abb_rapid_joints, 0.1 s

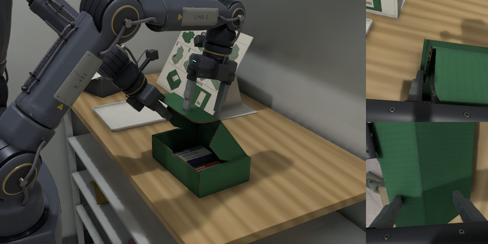R joints -21 47 -13 56 -8 97 -80, 533 -126 989, -26 -2 -96, 96 7 -26, 84. L joints -64 39 -31 111 -59 27 94, 490 -2 929, 65 5 -76, 11 -99 2, 11. Torso joints 448. Base. Camera 17 -1002 1411, 42 80 -42, 89 -46 0
T_ROB_R: MoveAbsJ [-21.4,46.7,-12.6,56.1,-8.2,97.4,-79.9], vmax, fine, tool0;
T_ROB_R: g_MoveTo 84.4;
T_ROB_L: MoveAbsJ [-64.2,38.8,-31.4,110.9,-59.2,26.8,93.6], vmax, fine, tool0;
T_ROB_L: g_MoveTo 10.9;
Set_torso [447.6];
Set_base [0.0,0.0,0.0];

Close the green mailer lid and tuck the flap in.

T_ROB_R: MoveAbsJ [-21.5,46.7,-12.6,56.2,-8.2,97.3,-79.8], vmax, fine, tool0;
T_ROB_L: MoveAbsJ [-64.6,37.7,-30.9,111.1,-58.7,27.9,92.9], vmax, fine, tool0;
T_ROB_L: g_MoveTo 16.8;
Set_base [0.0,-0.1,0.0];
